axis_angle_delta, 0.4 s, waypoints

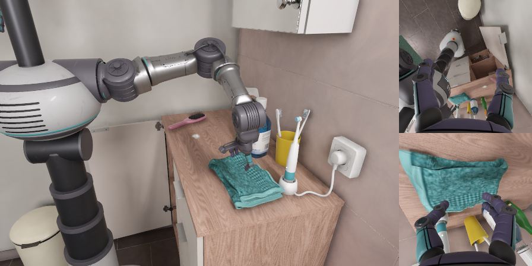R -50 -489 926, 40 -6 -92, 85 39 34, 46, tips 0 -29 96, 8 28 97, -8 28 97. L 261 170 1263, 0 0 -100, 94 -35 0, 83, tips 0 50 96, 8 -49 97, -8 -49 97. Camera -618 -322 1290, 90 -8 -43, -10 -100 -1

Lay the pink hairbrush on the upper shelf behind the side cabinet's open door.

right position: 14.4 5.1 0.1; rotation: -0.64 0.36 0.68 7.0; gripper: 4.5; thumb: 0.0 0.0 0.0; index: 0.0 0.0 0.0; middle: 0.0 -0.1 0.0
left position: 0.0 0.0 0.0
